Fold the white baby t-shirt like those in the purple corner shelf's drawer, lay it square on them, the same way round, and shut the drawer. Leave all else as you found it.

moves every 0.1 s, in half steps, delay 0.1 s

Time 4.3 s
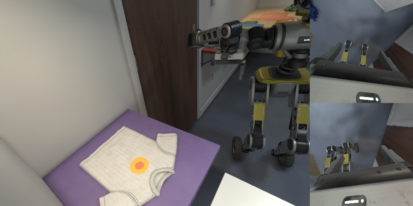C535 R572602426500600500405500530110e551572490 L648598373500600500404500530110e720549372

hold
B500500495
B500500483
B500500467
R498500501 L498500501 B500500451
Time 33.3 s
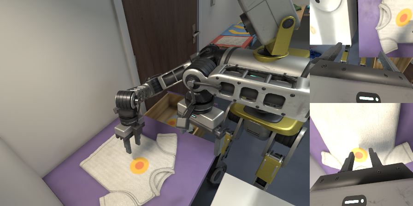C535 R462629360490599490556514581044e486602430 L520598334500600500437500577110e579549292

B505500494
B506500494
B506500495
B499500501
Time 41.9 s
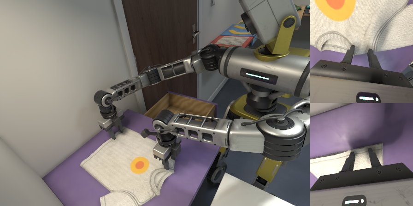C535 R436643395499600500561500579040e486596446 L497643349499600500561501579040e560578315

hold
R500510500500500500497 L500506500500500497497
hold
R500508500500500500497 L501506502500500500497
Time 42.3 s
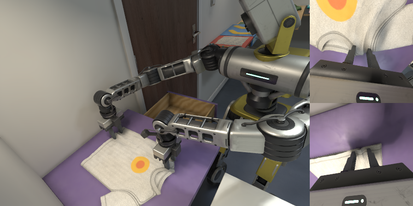C535 R436643395500600500561500579033e486596446 L497643348500600500561500579033e560579315

hold
hold
hold
R500508500502500499496 L500508500500500497497
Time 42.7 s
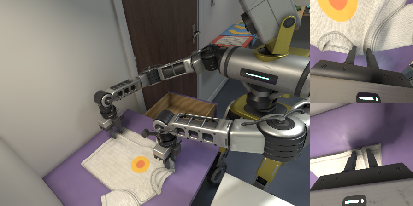C535 R436643395500600500561500579031e486596446 L497643348499600500561501579030e560578315

hold
R500510500 L500506500502500499497
hold
hold
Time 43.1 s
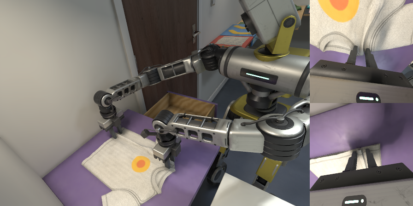C535 R436643395500600500562500579027e486596446 L497643348499600500561500579025e560579315

hold
R500508500
L501508502
L501508502499500498503
hold
L500506500
R500510500 L500506500502502499497
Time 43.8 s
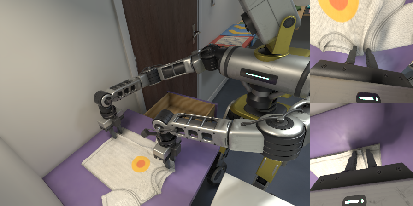C535 R436643395500600500561500579027e486596446 L497643349499600499561501579027e560579315

L500508500
hold
R500508500
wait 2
R500510500 L502508499502500499503
hold
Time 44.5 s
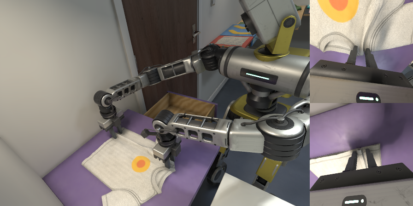C535 R436643395500600500562500579027e486596446 L497643349499600500561501579025e560579315

L500506500
R500508500 L500508500499500498497
hold
hold
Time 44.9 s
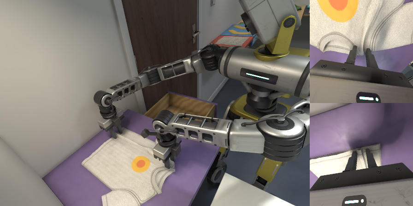C535 R436643395500600500561500579027e486596446 L497643348499600500561501579025e560579315

hold
R500510500
hold
L500506500502500499503
R500508500
L500508500
hold
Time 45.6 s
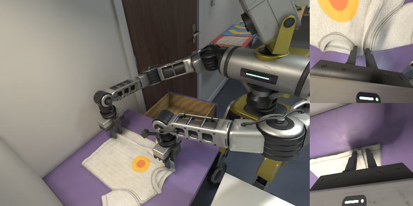C535 R436643395500600501561500579027e486596446 L497643348499600500561501579025e560579315

L502508499500500500503
R500510500 L502508499500500500497
hold
hold
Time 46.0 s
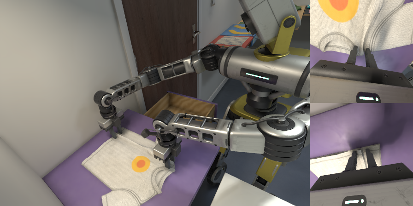C535 R436643395500600500561500579027e486596446 L497643348499600500561501579025e560579315

hold
R500508500
hold
L500506500
R500510500 L500506500500500497503
hold
R500508500 L500508500
L500508500500500500497
hold
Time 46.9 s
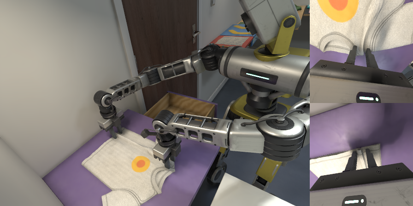C535 R436643395500600501561500579027e486596446 L497643348499600500561501579027e560579315

R500510500
hold
hold
R500508500
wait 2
R500510500
R500510500499500498495 L501506502500500497497
hold
L500508500
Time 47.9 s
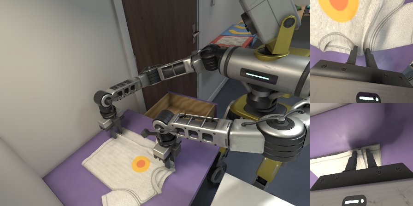C535 R436643395500600500562500579022e486596446 L497643348499600499561501579022e560579315

R500508500
R500508500502500499496 L500506500502500499496
hold
R500510500500500500497 L500508500500498500497
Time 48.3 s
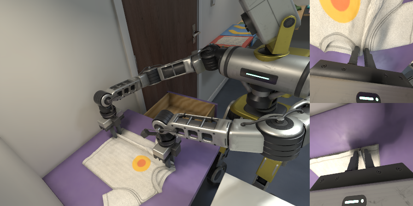C535 R436643395500600500562500579018e486596446 L497643348500600500561501579018e560579315

L501508502500498500491
R500510500500500500497 L503506500502500499497
L502506499502502499505
hold
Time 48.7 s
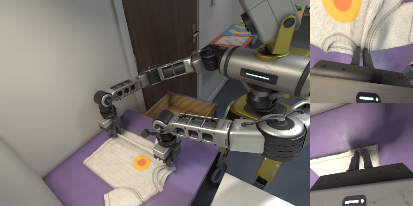C535 R436643395500600500562500579013e486596446 L497643349499600500561501579012e560579315

L500508500
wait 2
R498508501502500499493 L500506500499500498493
R498510501502500499493 L500506500499500498493
R500510500502500499494
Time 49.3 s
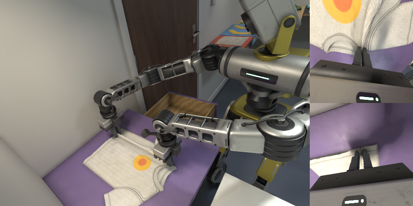C535 R436643395500600500562500579005e486596446 L497643349499600500561501579005e560579315

hold
R500508500 L500508500
hold
L500506500
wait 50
R500506500
R500498500 L500500500502498499500
R501490502499498498500 L502492499
R500476503 L502478499
